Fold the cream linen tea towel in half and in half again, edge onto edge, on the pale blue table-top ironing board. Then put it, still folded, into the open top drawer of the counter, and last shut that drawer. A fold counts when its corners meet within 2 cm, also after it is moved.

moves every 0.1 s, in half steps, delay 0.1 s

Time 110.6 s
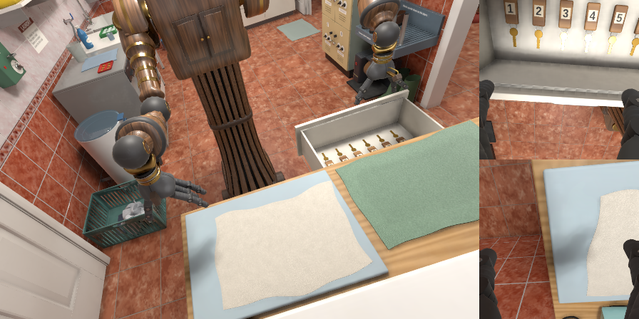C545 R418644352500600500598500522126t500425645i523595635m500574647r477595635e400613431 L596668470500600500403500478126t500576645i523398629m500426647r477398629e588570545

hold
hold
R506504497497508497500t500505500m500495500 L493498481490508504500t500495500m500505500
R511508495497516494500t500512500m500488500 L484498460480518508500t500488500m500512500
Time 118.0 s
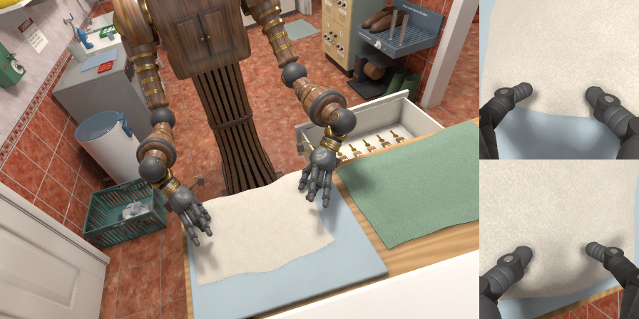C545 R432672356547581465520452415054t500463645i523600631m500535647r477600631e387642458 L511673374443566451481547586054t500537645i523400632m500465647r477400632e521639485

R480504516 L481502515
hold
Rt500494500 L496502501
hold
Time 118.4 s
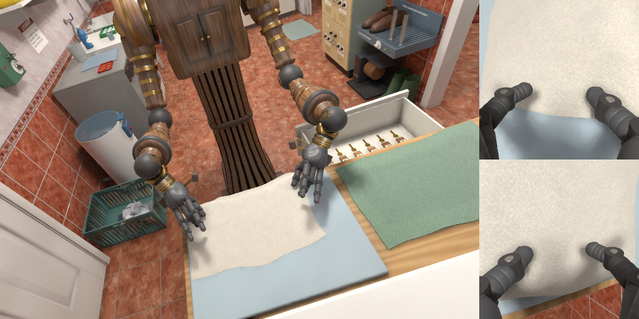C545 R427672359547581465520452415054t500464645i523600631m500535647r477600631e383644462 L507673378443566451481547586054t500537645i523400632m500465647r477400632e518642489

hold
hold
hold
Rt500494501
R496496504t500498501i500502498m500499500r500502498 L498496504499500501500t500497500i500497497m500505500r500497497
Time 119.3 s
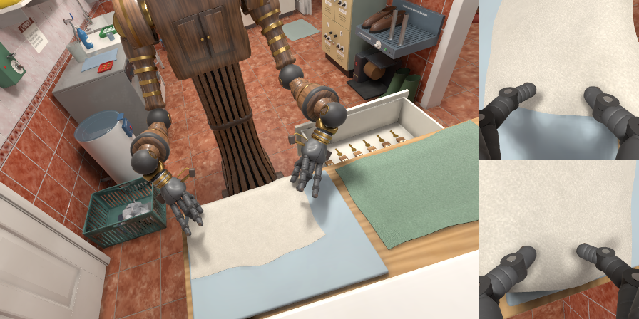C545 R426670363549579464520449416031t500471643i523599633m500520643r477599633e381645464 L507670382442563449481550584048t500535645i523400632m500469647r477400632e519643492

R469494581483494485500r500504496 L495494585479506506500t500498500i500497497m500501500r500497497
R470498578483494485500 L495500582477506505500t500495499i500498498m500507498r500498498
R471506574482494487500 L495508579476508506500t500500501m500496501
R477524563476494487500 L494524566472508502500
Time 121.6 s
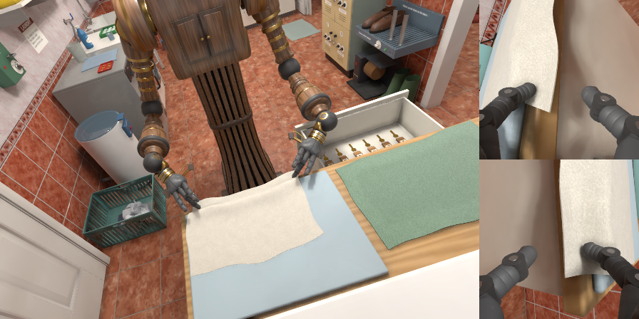C545 R418687382565550442513418444044t500468645i523602629m500530646r477602629e361652500 L506687402437537432487582556044t500532645i523398629m500470647r477398629e520652524

R503496494482502495500t500501500m500499500 L502496496482500495500t500497500m500502500
R502498496483500497500t500503500i500499500m500496500r500499501 L502496496483500497500t500494499i500502502m500507499r500502502
R500496497487500498500t500503500i500499500m500498500r500499500 L502496496486500497500t500498500i500501500m500501500r500501500
R500494497t500505500i500501499m500496500 L500496497t500497499i500501500m500505499r500501500
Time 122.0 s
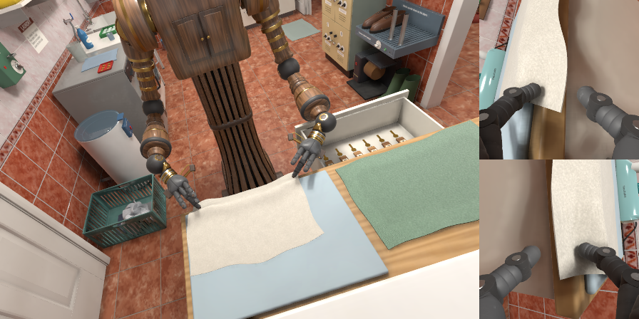C545 R418687381565541436511412454038t500472645i523601630m500527646r477602630e362652501 L507687401438530427490588546035t500527645i523398630m500474646r477398630e520652524

R500492497500500500500t500505500m500496500 L501494499503500500500t500498501i500498498m500502501r500498498
R501490499506500500500t500505500 L501490499507500502500t500496501m500504501
R501490499513500502500t500505500m500496500 L500490500511500503500m500503501
R501490499517500503500t500505500m500491500 L499490499517500503500t500495500m500505500
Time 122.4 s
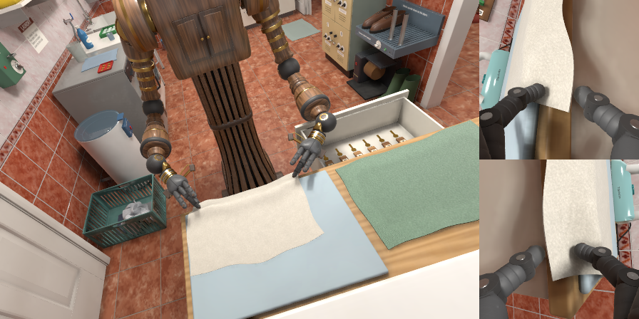C545 R419685381565540436510411455028t500477645i523600632m500522646r477598633e362652501 L507685400438530427490588546028t500524645i523401633m500478647r477401633e520652524

R501490499521500505500t500505500m500496500 L500492497521500505500t500494500m500506500
R500490500518500505500t500505500m500496500 L500490500518500505500t500494500
R499490501t500505500m500496500 L500490503507500502500t500494500m500505500
R498490504t500505500 L498490504501500501500t500494500m500506500
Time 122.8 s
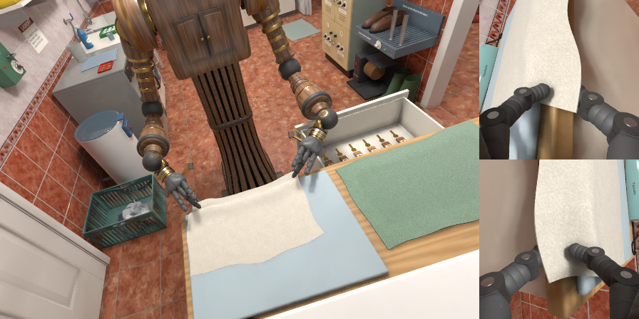C545 R419683380564551442513419443017t500482645i523600631m500517646r477598633e362652498 L507684400437538432487581557017t500519645i523400632m500484647r477400632e521652522

R498492504504500502500t500505500m500496500 L498492504504500502500t500494500m500506500
R499494501507500502500t500505500m500496500 L500492503507500502500t500494500m500506500
R500492500507500502500t500505500m500496500 L500492500506500500500t500494500m500506500
R500494500t500505500m500496500 L500494500504500502500t500494500m500506500
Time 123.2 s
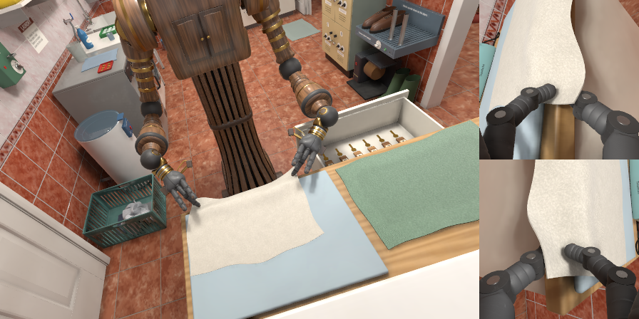C545 R419682381563553444514421440008t500487645i523600631m500512646r477598633e361652497 L507682401437539433486579560004t500512645i523400632m500490647r477400632e521652522

R500496500t500505500m500496500 Lt500494500m500506500
Rt500505500m500496500 Lt500493499m500507499
Rt500505500m500495500 Lt500492499m500507499
R499496501t500505500m500494500 L499496501t500493497i500498498m500509496r500498498
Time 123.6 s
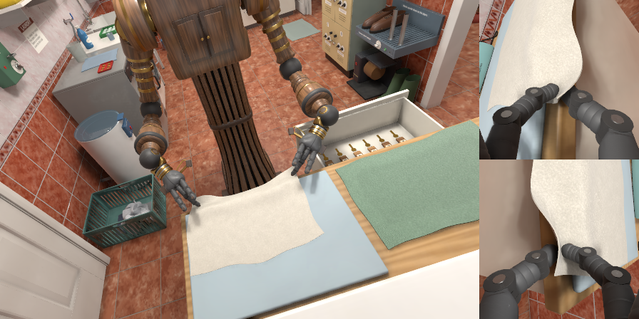C545 R419681381563554445514422439001t500491645i523600631m500510647r477598633e361652496 L507681401437540434486578561000t500509647i523400631m500493648r477400631e522652522

R498490504t500506499m500493499 L498490504t500489495i500501500m500516493r500501500
R498486513t500505498m500494497 L497486511t500485492i500504503m500522488r500504503
R497484520t500510496i500500499m500487494r500503498 L497484520i500506505m500521489r500506505
R495486527t500514494i500497503m500481491r500499501 L495486527i500505504r500505504
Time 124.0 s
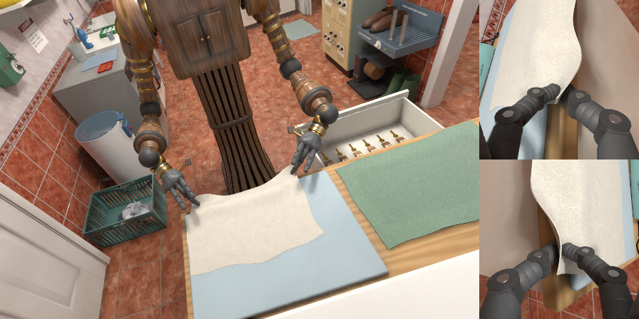C545 R418679382563554445514422439000t500492647i523600631m500509648r477598633e360652497 L506680402437540434486578561000t500508646i523404635m500495648r477404635e522652524

R494490528t500514493i500494505m500479490r500496503 L494490528i500503502r500503502
R494494522i500493505r500493506 L494494522i500503502r500503502
R497496511i500493505m500481491r500493505 L497496511
Rr500494504 Li500503502r500503502
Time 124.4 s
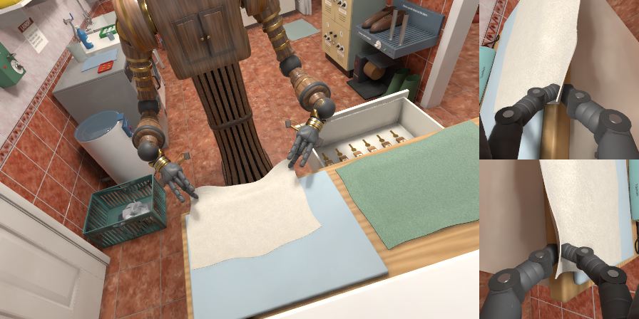C545 R417677388563554445514422439000t500494646i523595636m500507647r477595635e356651502 L505677408437540434486578561000t500507646i523410639m500495647r477410639e522652529

Ri500494504 Lr500503502
Ri500494503
Ri500495503r500502498
Ri500496502
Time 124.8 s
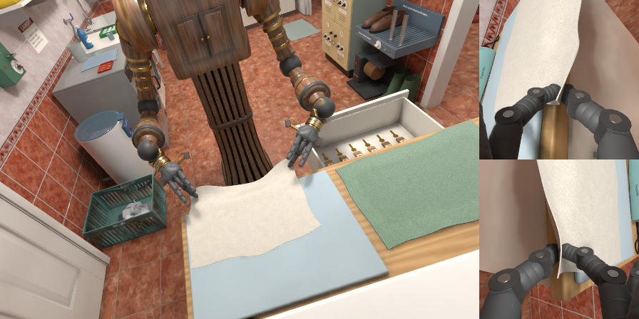C545 R417677388563554445514422439000t500494646i523588641m500507647r477585642e356651502 L505677408437540434486578561000t500507646i523412641m500495647r477412641e523652530

Ri500495502 Li500501500
Ri500496502
R499494499i500496502 L497494500i500501501
R492476497503498500500i500496502 L491476503i500504502
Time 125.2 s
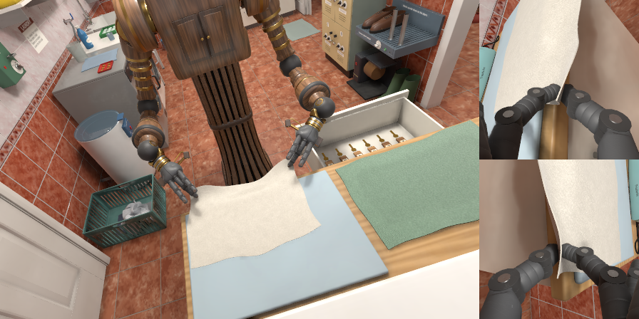C545 R417677388563554445514422439000t500494646i523582643m500507647r477584643e356651502 L505677408437540434486578561000t500507646i523414641m500495647r477413641e523652530

R483454494506496500500 L483454505500498500500i500504502
R475430488508496500500 L471430508501496499500i500501500
R468414484510496502500 L466414510503496500500i500501500
R465408483511494503500 L466410510501496501500i500503501
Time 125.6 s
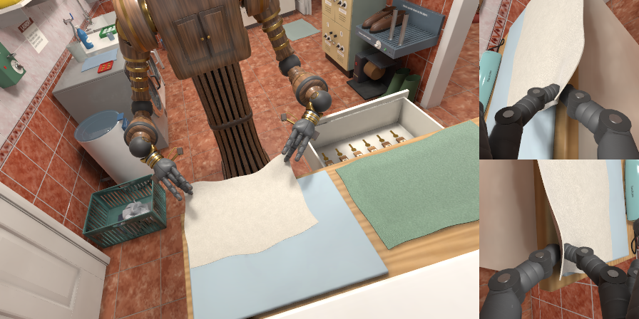C545 R413665386564557449516425436000t500494646i523578645m500507647r477584643e345646493 L500665409438541433485578561000t500507646i523416643m500495647r477413641e521652532

R465408483511494503500 L464410509501494501500
R464410482511494503500 L460410510504494502500i500504502
R461412479513494502500 L456412512506492503500i500503501
R457412478514494503500 L452414513507490504500i500503501
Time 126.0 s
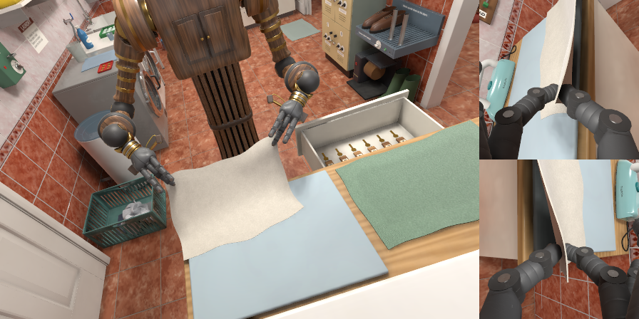C545 R406648383565562456520430431000t500494645i523578645m500507647r477584643e335637483 L494648411441542432482576562000t500507646i523420644m500495647r477413641e516653530

R454414478515496505500 L452416513510490505500
R455414479514496506500 L452414513508490503500
R460416480513494505500 L457416513507492504500
R466424491508494503500 L467424515504498507500
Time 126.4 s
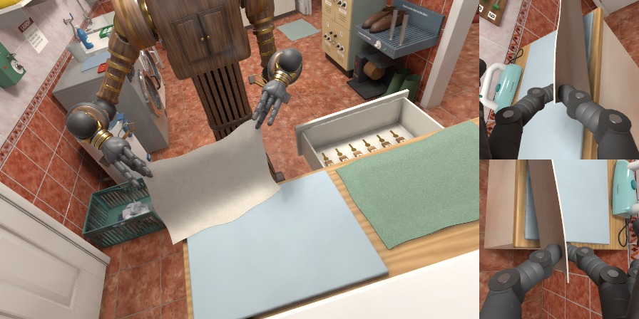C545 R397629378564569466525439425000t500495645i523578645m500508648r477584643e326624469 L483629414445545429475572565000t500507646i523423645m500495648r477413641e498655521

R477430502504496502500 L480432516498502510500
R484434509501496501500 L490434518497504511500
R491438508500494500500 L494440517495504510500
R500452497499492499500 L500454508496500507500
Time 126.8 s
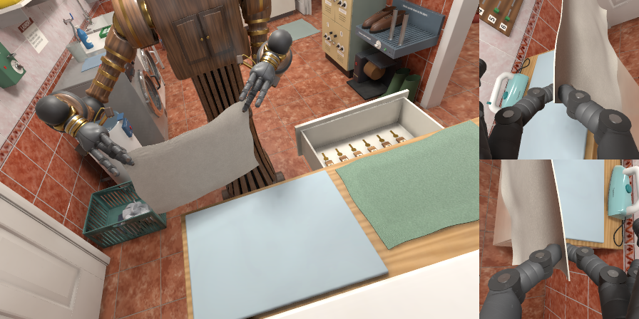C545 R391613378564571471529443423000t500495645i523578645m500508648r477584643e322615462 L477614417442541429470569565000t500507646i523423645m500495648r477413641e490653512

R508474482499492499500 L504472499496496504500
R518504467496492498500 L509502489496494501500
R525530460492490497500 L513528482496494498500
R527550461486488494500 L519550479497494497500
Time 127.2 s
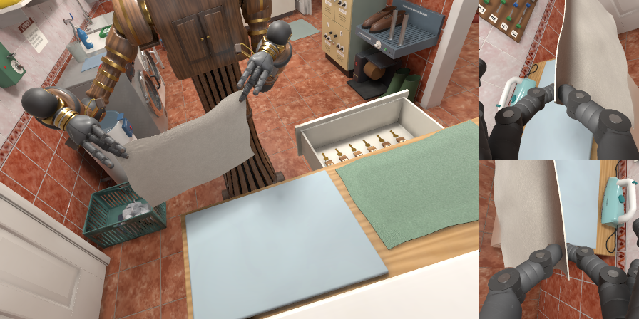C545 R394608374567570475534441427000t500495645i523578645m500508648r477584643e331618454 L478609416443537426465571562000t500507646i523423645m500495648r477413641e490652512

R525564462483488491500 L520562478497492494500
R525570462483490491500 L518568478499492493500
R525570460483490491500 L518568475499490493500
R531568454485490493500 L522566468497490491500
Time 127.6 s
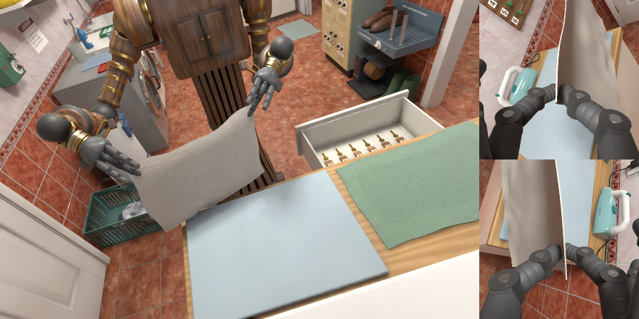C545 R399619367573563474536432436000t500495645i523578645m500508648r477584643e338624455 L481619412448538423464572559000t500507646i523423645m500495648r477413641e490654518

R537562449487492495500 L528562463499488490500
R541554445490496495500 L532556458499486490500
R543550440493496496500 L531552457497488489500
R543548440493496496500 L531548457496488490500
